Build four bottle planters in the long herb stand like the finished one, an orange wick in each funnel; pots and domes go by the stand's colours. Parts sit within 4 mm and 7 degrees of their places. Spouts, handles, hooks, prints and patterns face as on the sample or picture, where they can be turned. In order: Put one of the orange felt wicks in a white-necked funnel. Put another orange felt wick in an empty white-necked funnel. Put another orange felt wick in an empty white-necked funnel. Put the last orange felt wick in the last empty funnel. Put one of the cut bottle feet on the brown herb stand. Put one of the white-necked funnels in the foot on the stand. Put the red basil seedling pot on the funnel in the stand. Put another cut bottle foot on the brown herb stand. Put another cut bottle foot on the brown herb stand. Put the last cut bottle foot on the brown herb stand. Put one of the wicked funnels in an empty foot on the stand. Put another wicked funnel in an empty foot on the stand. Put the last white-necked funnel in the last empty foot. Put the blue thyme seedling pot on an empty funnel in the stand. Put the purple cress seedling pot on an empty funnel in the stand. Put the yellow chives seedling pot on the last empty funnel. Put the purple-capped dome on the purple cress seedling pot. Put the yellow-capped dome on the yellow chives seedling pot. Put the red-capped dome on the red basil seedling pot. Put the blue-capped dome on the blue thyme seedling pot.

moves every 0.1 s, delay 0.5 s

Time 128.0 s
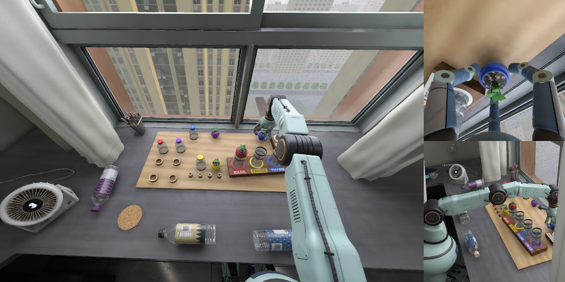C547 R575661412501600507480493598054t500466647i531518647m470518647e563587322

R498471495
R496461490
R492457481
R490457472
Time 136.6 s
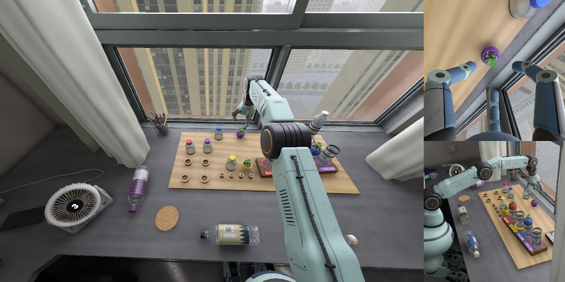C547 R540638416499599514491486599072t500456647i538522647m462522646e546572320

R500521500
R500510500
hold
hold
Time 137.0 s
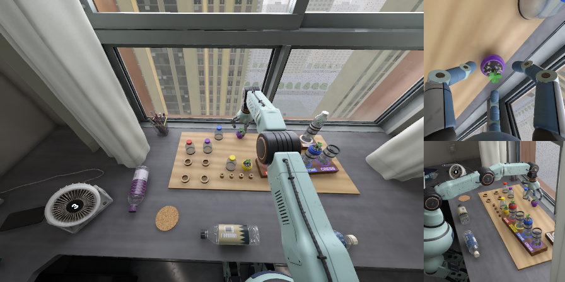C547 R540653416499599510491490599072t500456647i538522647m462522646e545583323

hold
Rt500512500i489494500m510494500
hold
Rt500511500m510494500
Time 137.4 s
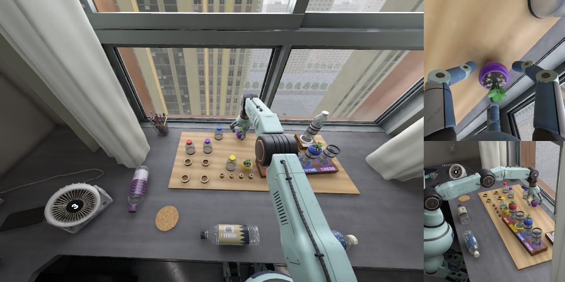C547 R540661416499599510491490599072t500456647i538522647m462522646e545587323

Rt500502499i496498499m504498499
Rt500503498i494497497m505497498
hold
R500496500t500507499i492495498m507496498
R500489500t500507499i493496499
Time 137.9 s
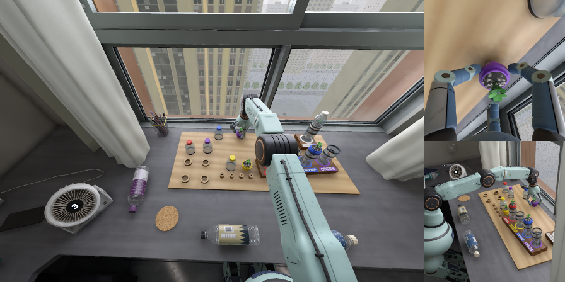C547 R540661416499599510491490599054t500466647i530517647m470518647e545587323

R505479498
R513469494
R523464488i493495498
R532465483
R538468480
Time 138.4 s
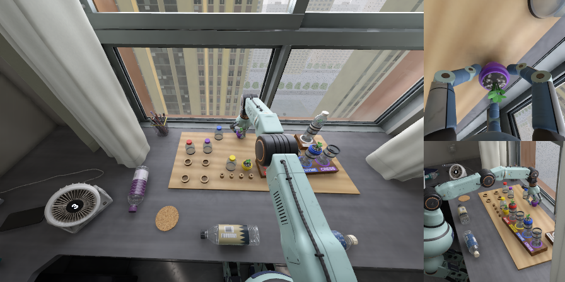C547 R540660416499599510491490599052t500466646i529517646m470517646e545587323

R542472479
R543475479
R544477478
R545478477
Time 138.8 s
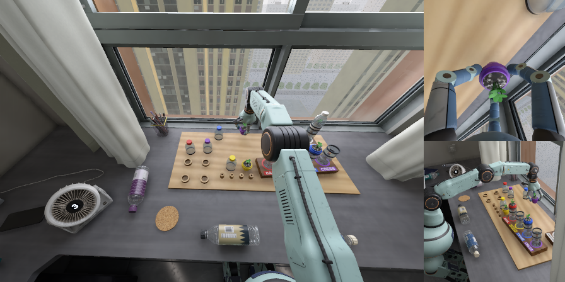C547 R545648413499599511491489599051t500467646i529517647m470517646e548574320

R545478477
R545479478
R544479478
R545478478
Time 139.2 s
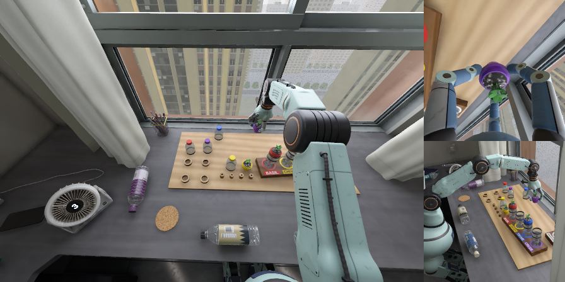C547 R563636405499599511491489599051t500467646i529517647m471517646e556556313

R544479477
R545479478
R545478478
R544479478
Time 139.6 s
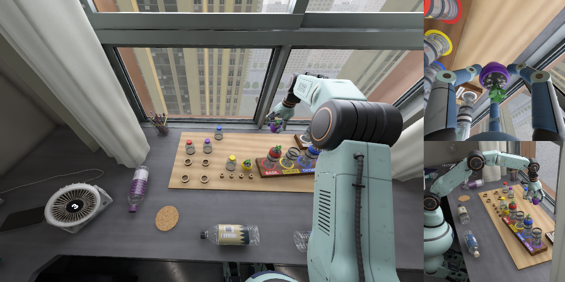C547 R582627395499599511491489599051t500467646i529517647m471517646e564546306

R545479477
R546483477
R547488477
R546497477
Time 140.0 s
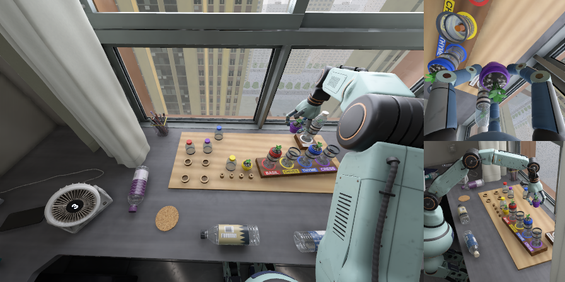C547 R602617386499599511491489599051t500467646i529517647m471517646e572540299

R542508479
R536520482
R528529486
R519530491
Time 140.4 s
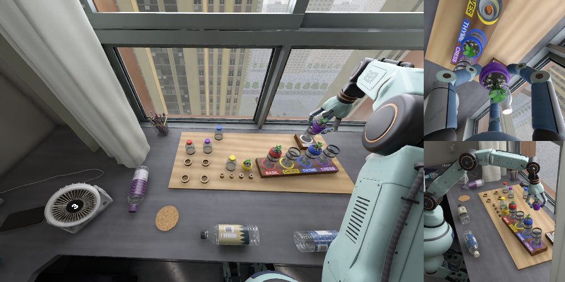C547 R622609377499599511491489599051t500467646i529517647m471517646e580539294

R511524495
R504514498
R501505499
hold
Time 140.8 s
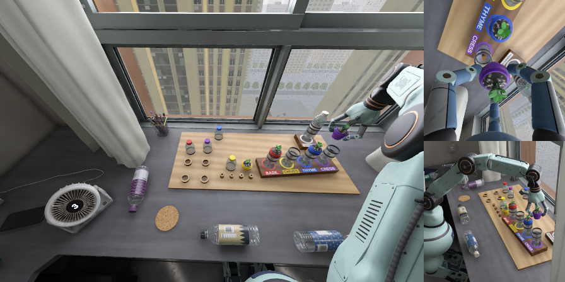C547 R640612368499599511491489599051t500467646i529517647m471517646e589541292

hold
R500500500
R500501500
R499506501
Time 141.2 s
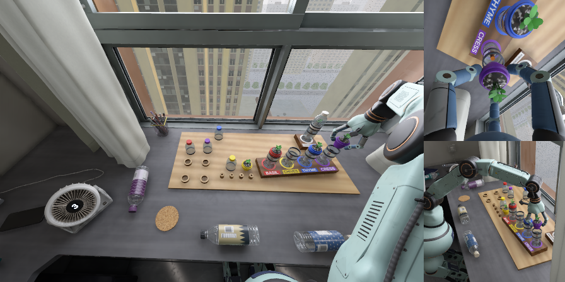C547 R646622365499599511491489599051t500467646i529517647m471517646e592544292

R498513502
R499519502
R500522501
R500520500
R499515500
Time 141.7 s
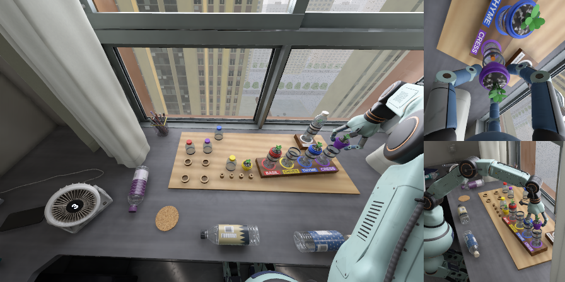C547 R646622365499599511491489599051t500467646i529517647m471517646e592544292

R499507500
R500502500
hold
hold
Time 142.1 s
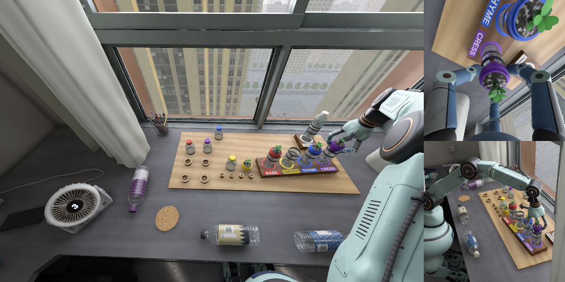C547 R646628365499599511491489599051t500467646i529517647m471517646e593546294

R500501500t500503499i496497499m503497499
R500502500t500499500i499500500m501500500
Rt500498500i502501500m498501500
R500500500t500496500i504502500m496502500
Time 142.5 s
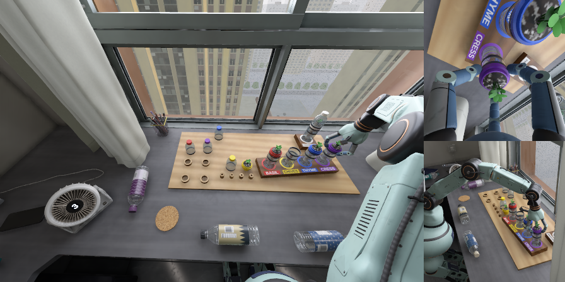C547 R646634365499599511491489599051t500467646i529517647m471517646e593547294

R500493500t500490500i509505500m491505500
R500484500m493504500
R499472500t500495500i505503500
R497463499500501500500
R489456499499503500500
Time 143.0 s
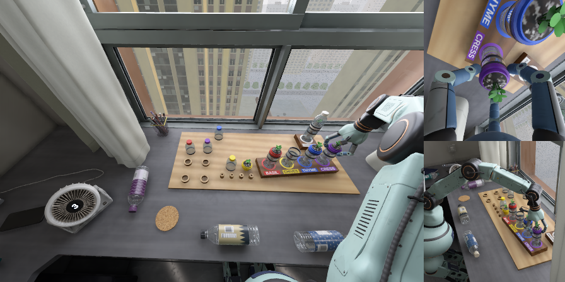C547 R646634365499599511491489599055t500465647i530517647m469518646e593547294

R480455499499506500500
R467466498499509501500
R456478497499512501500
R450490497499514501500
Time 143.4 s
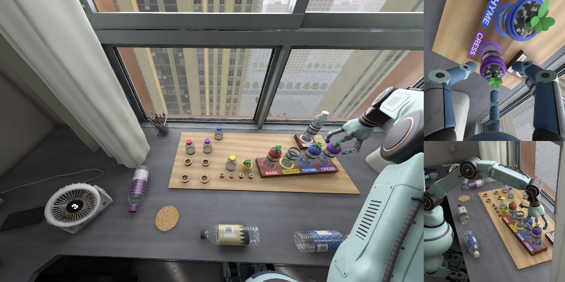C547 R645625365500599511491489599071t500456647i538522647m462522646e592545293

R448498496498515501500
R448502496498516501500
R447503497498516501500
R446502497499515502500
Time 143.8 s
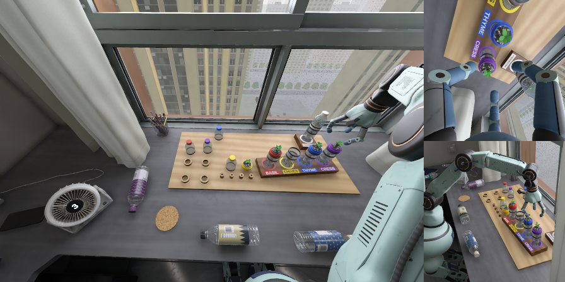C547 R635609364500600510502490600071t500456647i538522647m462522646e585537289

R446502497499515502500
R448502496498515501500
R448503496498515501500
R447503497499516502500
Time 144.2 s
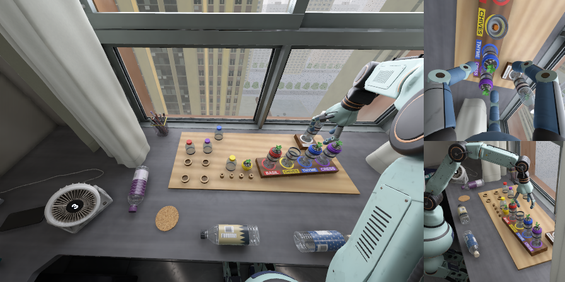C547 R612608362502600507525492597071t500456647i538522647m462522646e572526284

R448502497499515502500
R448502497498515502500
R449502497498515501500
R453504497499514501500
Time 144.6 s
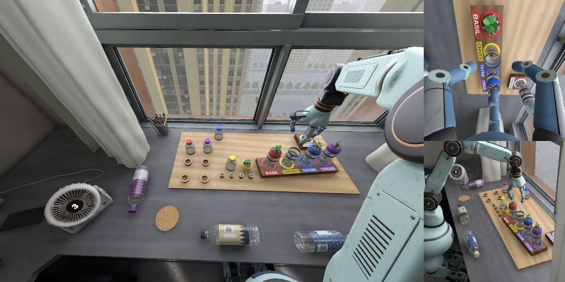C547 R589609360502600505546495589071t500456647i538522647m462522646e562521279

R459507497499512501500
R468519498499509501500
R475533499499507501500
R481544500500506501500
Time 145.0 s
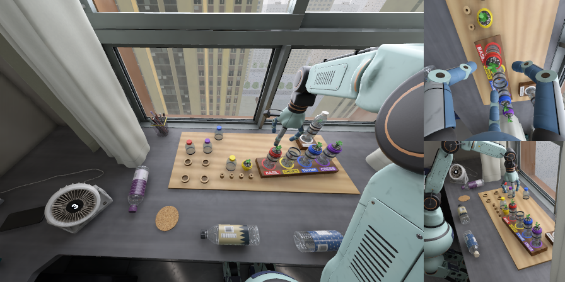C547 R566610359501600502565497576071t500456647i538522647m462522646e555518276

R485549499500505501500
R489547499500503501500
R491542500500502501500
R494531500
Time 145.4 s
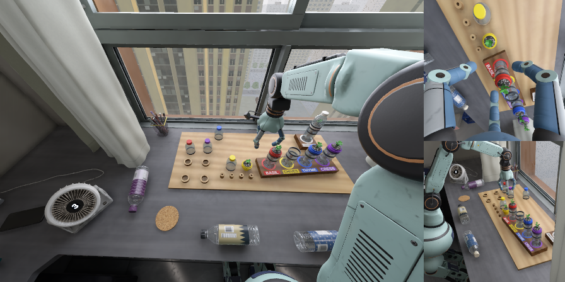C547 R550616357501600500577499564071t500456647i538522647m462522646e550518276

R496520500501501500500
R499510499
hold
R500500500
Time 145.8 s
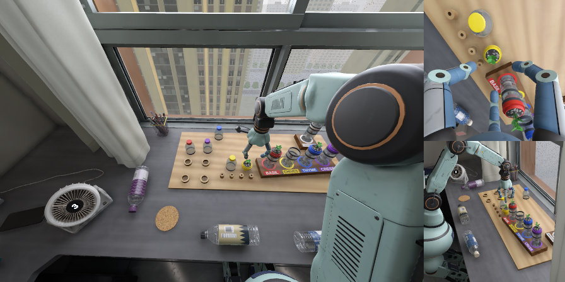C547 R543636357500600500581500559071t500456647i538522647m462522646e548523284

hold
hold
R500505500
R499511500
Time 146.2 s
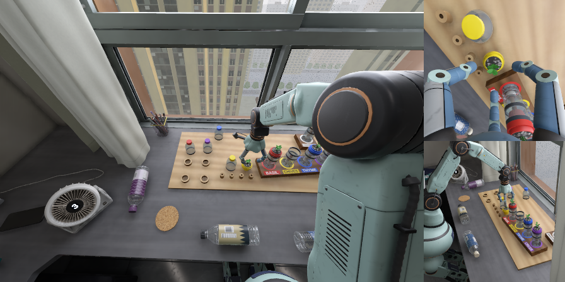C547 R542644357500600500582500558071t500456647i538522647m462522646e547527289

R499519500499500500500
R500524500
R500528500
R500528500
R500522500
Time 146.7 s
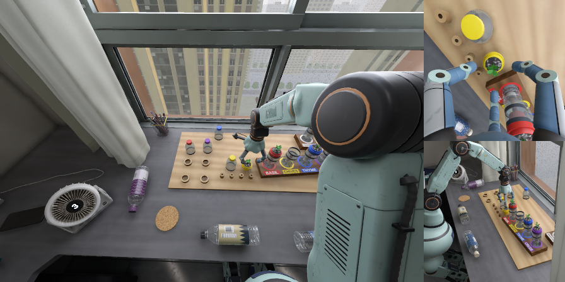C547 R542645357500600500581500558071t500456647i538522647m462522646e547527289

R500514500
R500506500
R500502499
hold
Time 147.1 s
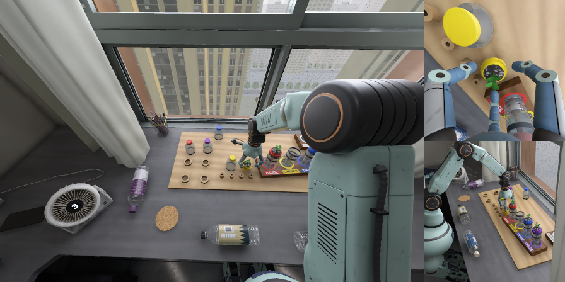C547 R542654357500600499582500558071t500456647i538522647m462522646e547531294

R500500500
Rt500506500i495497500m505497500
Rt500512500i489494500m510494500
Rt500512500m510494500
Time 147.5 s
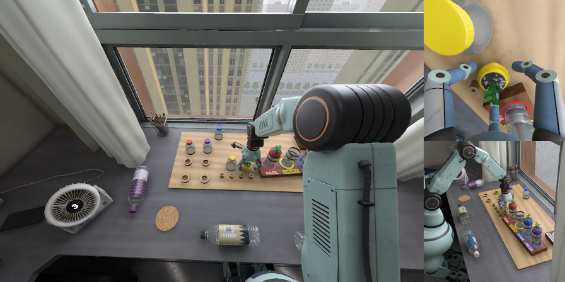C547 R542661357500600500581500558071t500456647i538522647m462522646e546535298

Rt500502500i496498499m503498500
Rt500504499i494497498m506497499
Rt500504498m506497498
R500499500t500507498i493496498m508496498
R500493500m507496498
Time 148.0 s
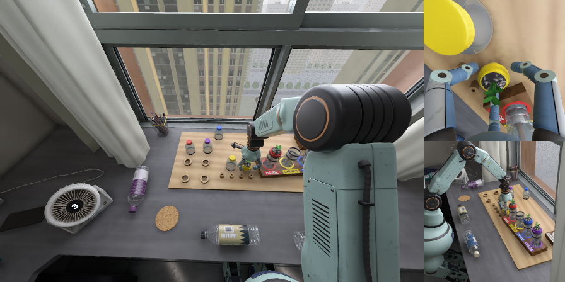C547 R542661356500600500581500558062t500462647i534519647m466520646e546535298

R500485500
R500473500t500505499
R500462500
R500454500
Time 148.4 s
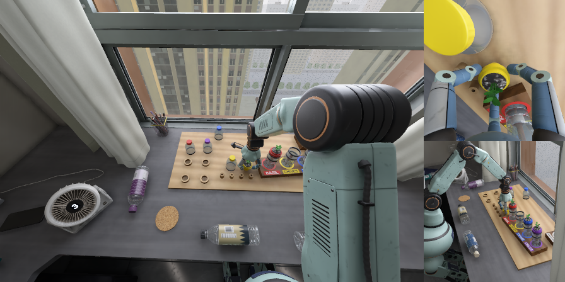C547 R542661356500600500581500558052t500466646i529517646m470517646e546535298

R501449500
R505448500
R510449500
R516451501
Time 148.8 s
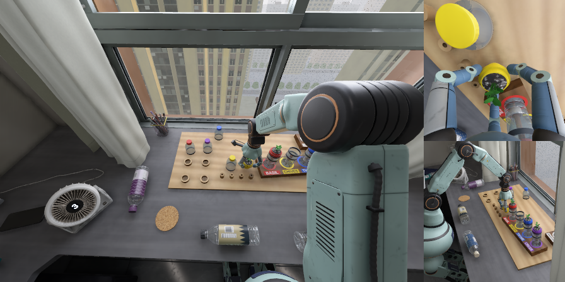C547 R542655356500600500581500558051t500467646i529517646m470518646e547531294

R523454502
R532461502
R539469502
R545477503
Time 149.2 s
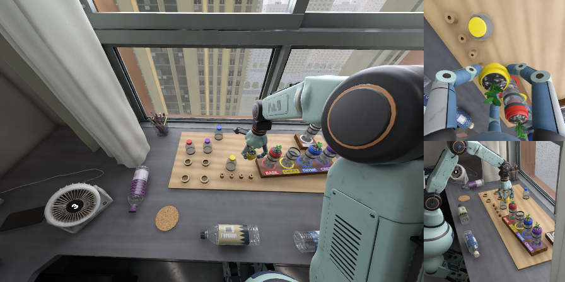C547 R543634357500600500581500558051t500467646i529517646m470517646e548523284

R550486503
R552494503
R552501503
R549510503
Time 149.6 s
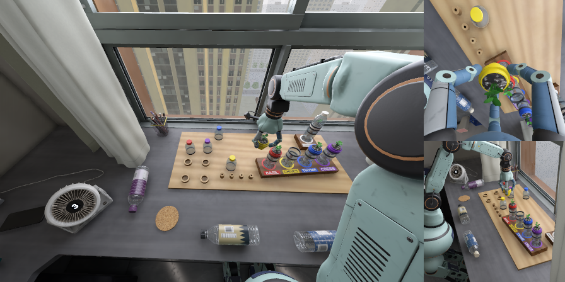C547 R552614357500600500581500558051t500467646i529517646m470517646e551518277

R546519503
R536526502m507495498
R525531502
R514527501
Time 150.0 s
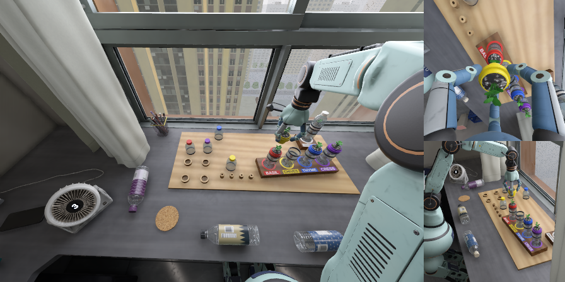C547 R573607359500600500581501558051t500467646i529517646m470517646e556519277

R506519500
R502509500
hold
hold
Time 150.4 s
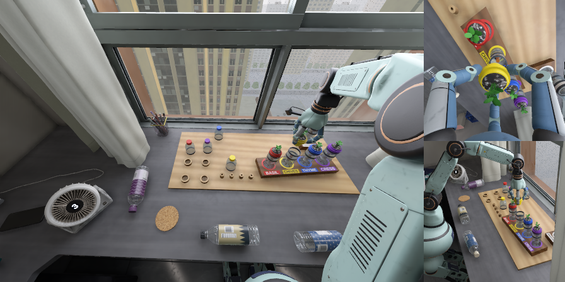C547 R592614360500600500581501558051t500467646i529517646m470517646e564524283

hold
R499506500
R499513501
R499519501
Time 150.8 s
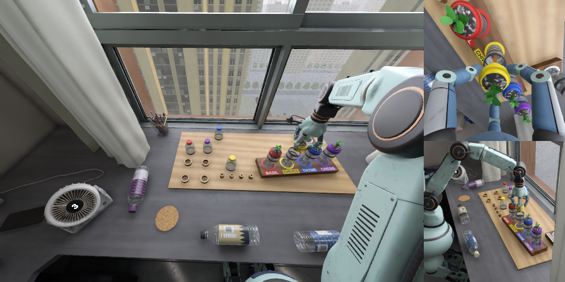C547 R596623360500600499581500558051t500467646i529517646m470517646e566527286

R499522500
R499520500
R500514500
R500507500
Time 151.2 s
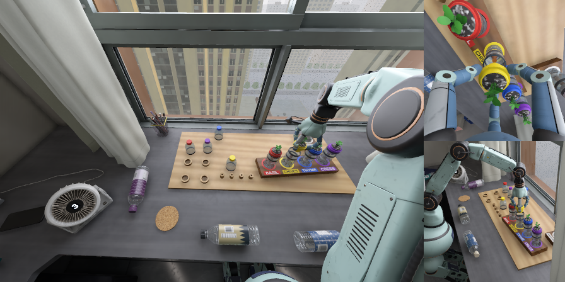C547 R596625361500600500581500558051t500467646i529517646m470517646e566527287

hold
hold
R500501500t500504499i496497499m505496498
R500502500t500501500i499499500m502499500
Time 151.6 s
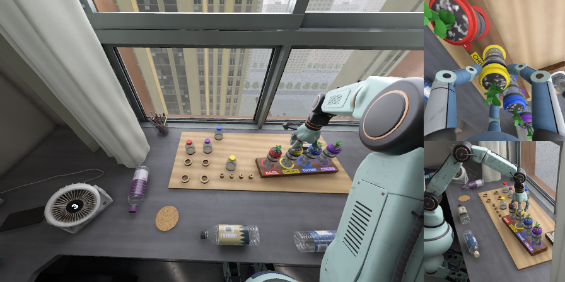C547 R596633361500600500581500558051t500467646i529517646m470517646e567529289

R500502500t500499500i501501500m499501500
R500500500t500497500i503502500m497502500
R500494500t500495500i504503500m495503500
R500485500t500490500i508505500m492505500
R500471500t500492500m494503500
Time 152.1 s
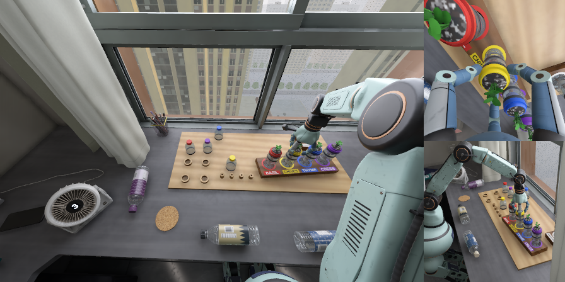C547 R596634361500600500581500558051t500467646i529516646m470517646e567530290

R499460500t500495500
R496453501i502501500
R490452503
R479461506
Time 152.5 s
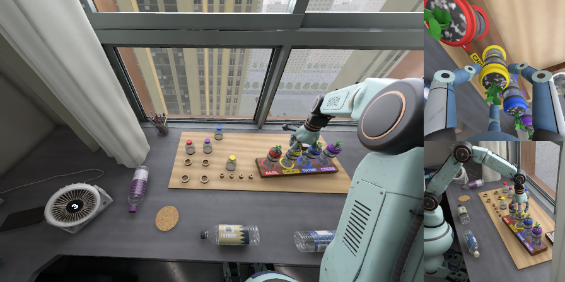C547 R596634361500600500581500558057t500464646i531518646m467519646e567530290

R467475508
R458491511
R452505513
R450514514
